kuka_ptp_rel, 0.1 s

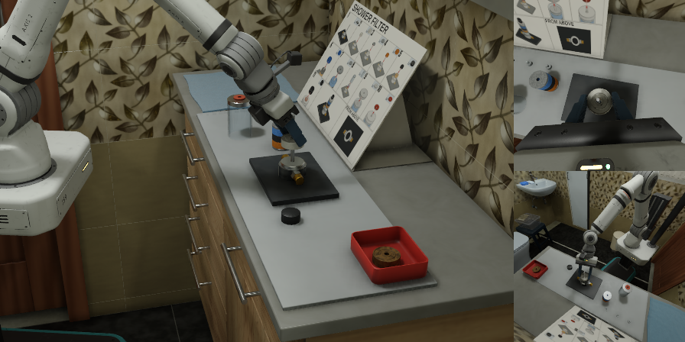R joints 8 24 107 43 31 -76, 658 0 974, 44 29 -85, 56 -83 1, 45. Torso joints 459. Base. Camera 705 -1374 1604, -8 88 -46, 100 9 0

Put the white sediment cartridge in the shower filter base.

PTP_REL {A1 -0.02, A2 0.98, A3 0.48, A4 1.97, A5 -1.02, A6 -2.23}
GRIP(35.4)
